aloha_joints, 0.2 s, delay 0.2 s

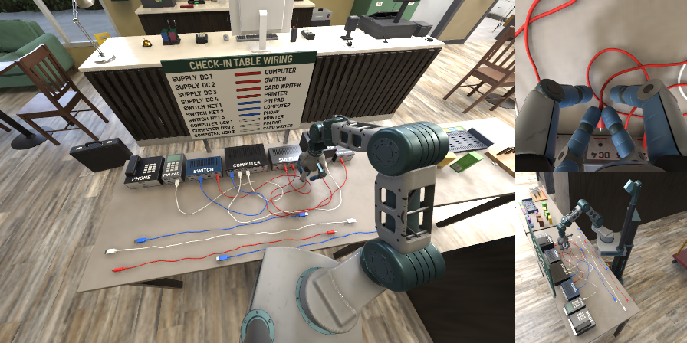R joints 47 -78 33 97 0 51 -41, 523 89 50, -2 -1 -100, 31 95 -2, 23, tips 0 -28 158, 28 0 158, 0 14 159, -13 0 159. Torso joints 578. Base. Head 16 54. Camera 11 184 721, 57 16 -81, 28 -96 0
[0.824, -1.366, 0.578, 1.701, -0.001, 0.883, -0.713, 0.14, 0.000, -0.028, 0.158, 0.028, 0.000, 0.158, 0.000, 0.014, 0.159, -0.013, 0.000, 0.159, 0.578, 0.000, 0.000, 0.000, 0.279, 0.941]

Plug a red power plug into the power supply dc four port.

[0.766, -1.296, 0.645, 1.617, -0.001, 0.899, -0.716, 0.05, 0.000, -0.028, 0.158, 0.028, 0.000, 0.158, 0.000, 0.003, 0.154, -0.002, 0.000, 0.153, 0.578, 0.000, 0.000, 0.000, 0.278, 0.941]
